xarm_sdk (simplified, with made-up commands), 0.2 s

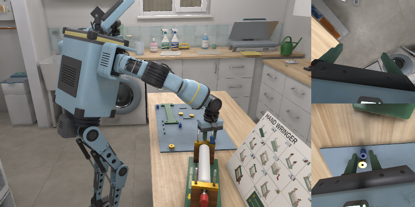R 216 -710 42, 0 -1 -100, -86 51 0, 33. L 388 304 335, 0 0 -100, 0 100 0, 110. Base. Camera -684 -1320 689, 62 69 -38, 74 -67 -1
right.set_servo_cartesian([216.4, -710.2, 42.0, -179.8, -0.2, -120.4])
right.set_gripper_position(253)
left.set_servo_cartesian([387.9, 304.2, 335.2, 179.7, -0.2, 180.0])
left.set_gripper_position(850)
base.move(0.0, 0.0, 0.0)

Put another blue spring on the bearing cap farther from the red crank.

right.set_servo_cartesian([216.4, -710.1, 33.0, -179.7, -0.2, -120.4])
left.set_servo_cartesian([387.7, 303.9, 335.4, 179.7, -0.2, 180.0])
base.move(0.0, -0.1, 0.0)
